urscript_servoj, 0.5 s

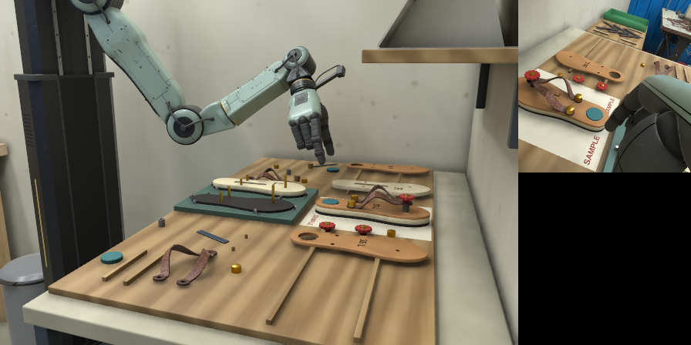R joints -37 28 97 -45 -110 92, 639 232 115, 34 12 -93, 34 -94 1, 53, tips 20 7 149, 19 105 150, 8 53 89, -13 48 79. Torso joints 627. Base. Camera 1212 -689 343, -63 74 -25, 76 65 0
servoj([-0.6410, 0.4859, 1.6869, -0.7846, -1.9126, 1.6098])
rq_move(138)
set_thumb([0.020, 0.007, 0.149])
set_index([0.019, 0.105, 0.150])
set_middle([0.008, 0.053, 0.089])
set_ring([-0.013, 0.048, 0.079])
set_torso([0.627])
set_base([0.000, 0.000, 0.0000])

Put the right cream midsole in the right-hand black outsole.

servoj([-0.6591, 0.7352, 1.1912, -0.7413, -1.7543, 1.7966])
set_thumb([0.020, 0.006, 0.149])
set_middle([0.007, 0.053, 0.090])
set_ring([-0.013, 0.048, 0.080])
set_base([0.000, 0.000, -0.0003])
